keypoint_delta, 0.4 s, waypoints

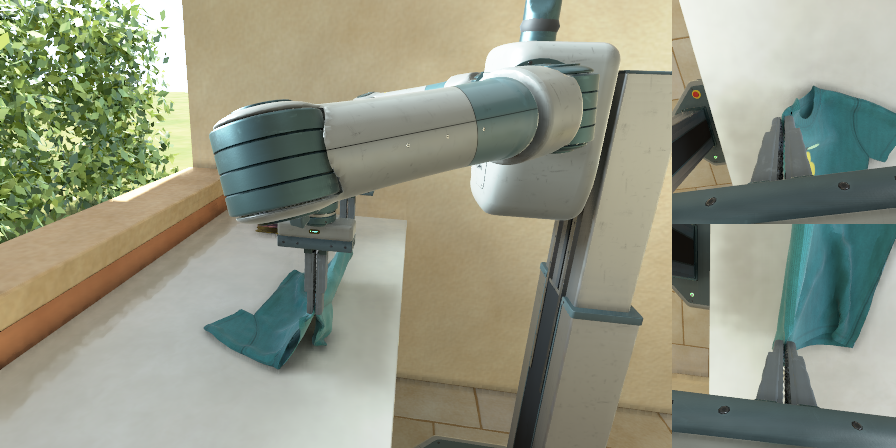R 41 405 1114, 0 100 0, -99 0 17, 4. L -24 405 737, 0 100 -1, -99 0 17, 4. Base. Camera 1339, 1 32 95, 100 -3 0

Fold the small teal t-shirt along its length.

R474419505503500499494500501 L474419503503499501494500503 B500500500
